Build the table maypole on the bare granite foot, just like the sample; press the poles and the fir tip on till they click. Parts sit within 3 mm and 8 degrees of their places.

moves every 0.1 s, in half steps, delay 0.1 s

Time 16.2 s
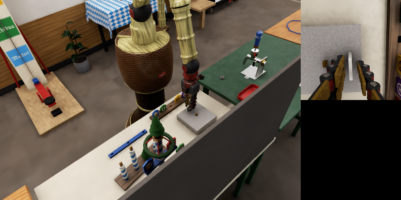C544 R530733470500600500438500578024e509568506

R498488499
R498476499
R498464499
R494458498500500500522
R484456484
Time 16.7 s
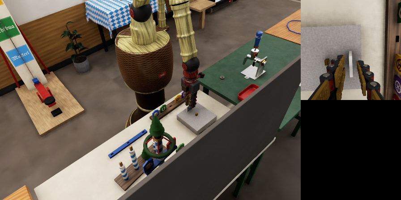C544 R530728470500600499438501578024e507563509

R473454468
R459450453502498501500
R447446438
R439446431500498500500
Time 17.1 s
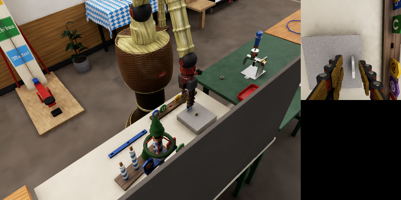C544 R523718462500600500437500578039e499558509

R435450430500496500500
R436452426
R434456425499496502500
R432460425499496502500
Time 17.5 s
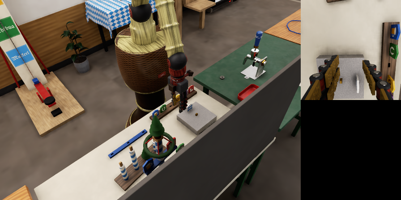C544 R509708446501600500435501576046e489555506

R432464425499496502500
R433464423499496502500
R432468425499496502500
R430470424497496501500
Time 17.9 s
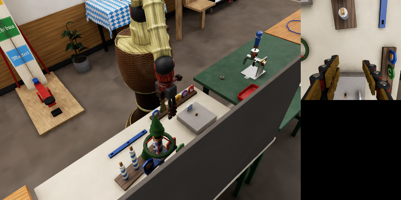C544 R492699427500600500433500574046e481557500

R430474426499496502500
R430476424500496500500
R431480422498496499500
R430484424497496501500
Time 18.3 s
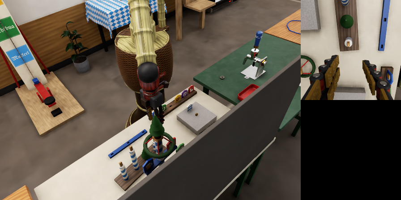C544 R478695412501600501431500572046e473562493

R430484424499496502500
R434486427
R438490433497498501500
R447494444
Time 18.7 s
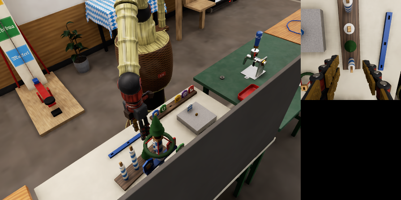C544 R463693395500600501429500570046e466571484

R460496457
R473498474
R484496484
R493496496
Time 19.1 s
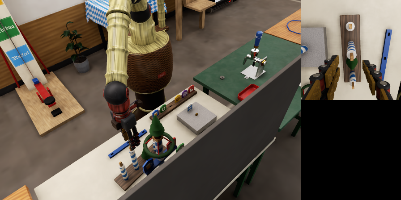C544 R455693386500600500429500570046e462576480

hold
hold
hold
hold
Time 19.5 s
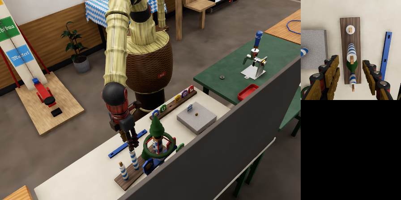C544 R454693386500600500429500570046e462576480

hold
R503496505
hold
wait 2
R499506504
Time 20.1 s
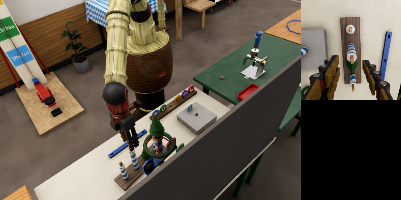C544 R455693386500600500429500570046e462576480

R498520506
R497540508
R498554506
R501556504
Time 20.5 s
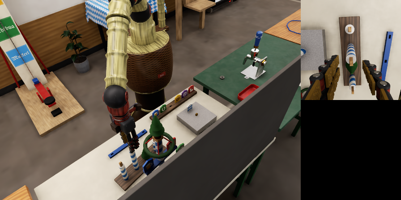C544 R454700387500600500429500570046e462580478

R501548503
R501536504
R501530504
R501522504
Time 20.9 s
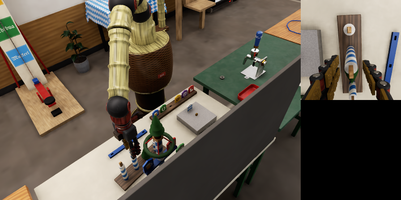C544 R454710387500600500429500570046e462586475

R501514504
R499506502
hold
hold
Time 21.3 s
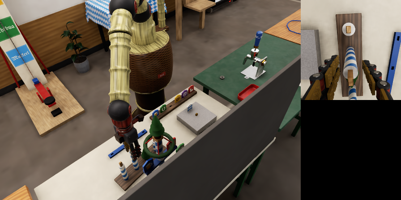C544 R454714387500600500429500570046e462587475

R501496504500500500460
R501496504500500500460
R501496503500500500460
hold
R501496503500500500460
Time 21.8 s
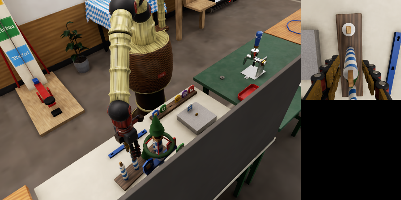C544 R454714387500600500429500570032e462587475

R501496504500500500463
hold
hold
hold
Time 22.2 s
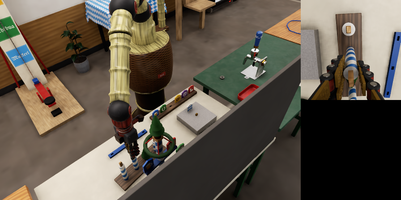C544 R454714387500600500429500570023e462587475

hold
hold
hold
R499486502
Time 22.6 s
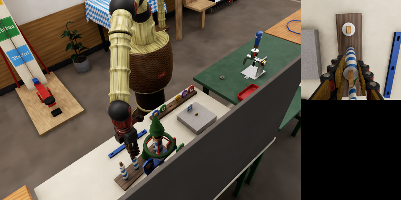C544 R454714387500600500429500570023e462587475

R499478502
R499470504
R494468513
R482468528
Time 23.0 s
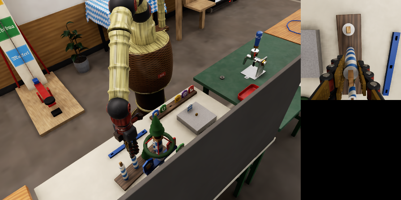C544 R454709387500600500429500570024e461584476

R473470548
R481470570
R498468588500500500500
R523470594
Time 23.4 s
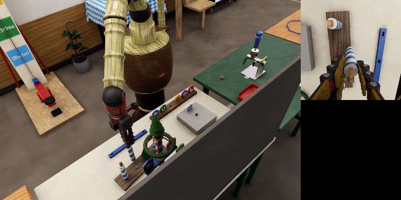C544 R450704401500600499429501570023e460571486

R547474594
R564482587502502501500
R573486579503504499500
R580486571503506499500
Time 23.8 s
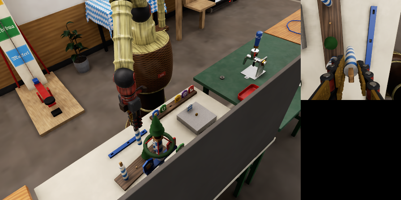C544 R463700420500600499430501571023e466559497

R585488568503506499500
R589490563503504499500
R592492560503504499500
R593492556503506499500
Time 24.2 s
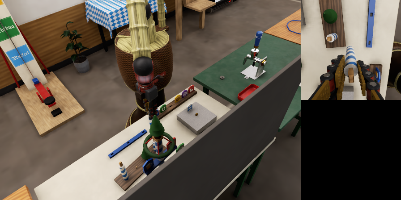C544 R482699433500600500432500574023e476553505

R594494554
R597494551501504498500
R597494549501506498500
R598496547501506498500
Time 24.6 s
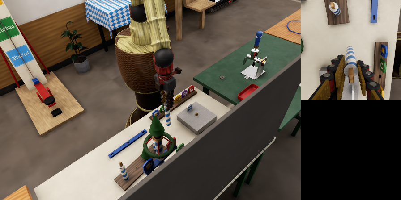C544 R505698445500600500436500577023e486550511

R599496546501504498500
R596498540501504498500
R589498536
R575498529
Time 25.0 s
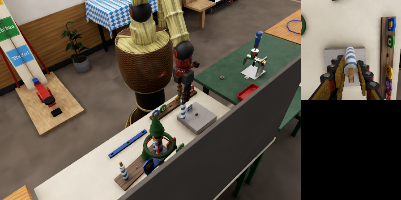C544 R524698453500600500437500578023e496550515

R558498521
R540498513
R523498508
R509496503
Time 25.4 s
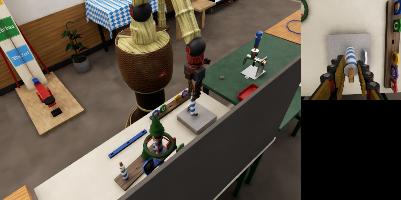C544 R533698456500600501437500578023e500550516

hold
R497496501
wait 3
R498498499
R496498499
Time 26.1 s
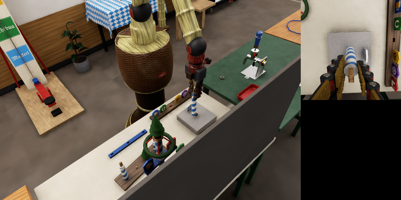C544 R534698456501600501437500578023e500550516

hold
hold
hold
R506496506
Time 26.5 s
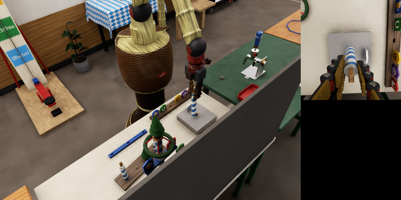C544 R534699456501600501437500578023e500551516

R513496511
R520498515501502503500
R522500518
R515506511502500501500
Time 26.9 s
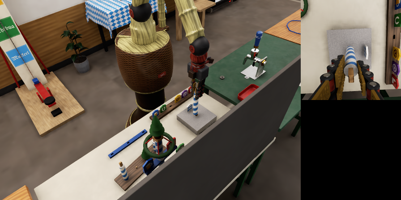C544 R538699459499600501438499578023e503551517

R504508506
R497510501
R496510501
R496510501
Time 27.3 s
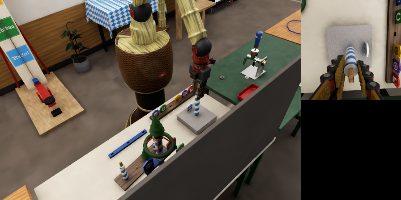C544 R539702459499600502438498578023e504552516

R497508501
hold
hold
hold
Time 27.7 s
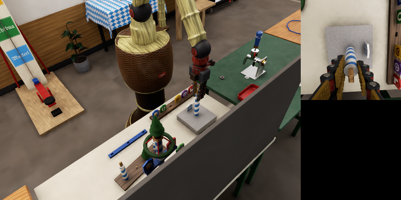C544 R539703459500600502438498578023e505553515

R497504501
R497510501
R497514501
R497512501
R497514501
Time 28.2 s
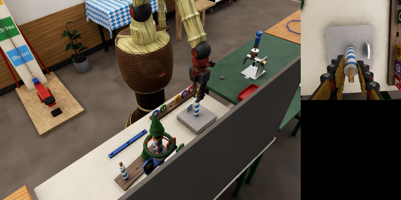C544 R539705459500600502438498578023e505555514

R497518503
R497518503
hold
hold
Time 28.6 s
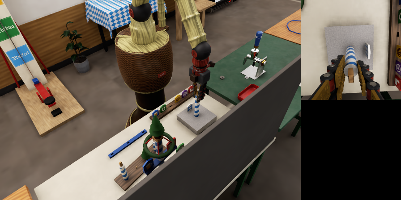C544 R539705459500600501438499578023e506555514

R497510501
R497502501
R497496501
R497492501
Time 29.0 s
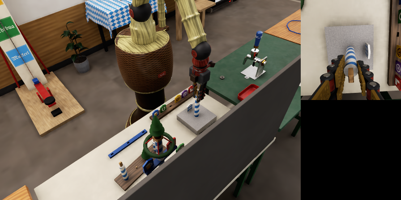C544 R539705459500600501438499578023e505555514

R497490501
hold
hold
R497490501500500500519
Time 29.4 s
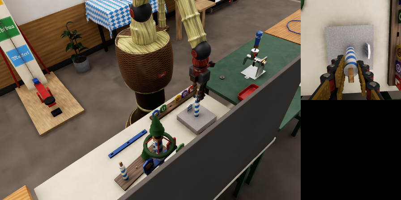C544 R539705460500600501438499578023e505554515

hold
hold
hold
hold
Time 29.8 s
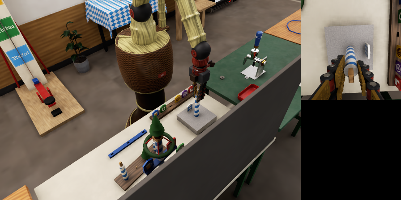C544 R539705460500600501438499578025e505554515

hold
hold
hold
hold
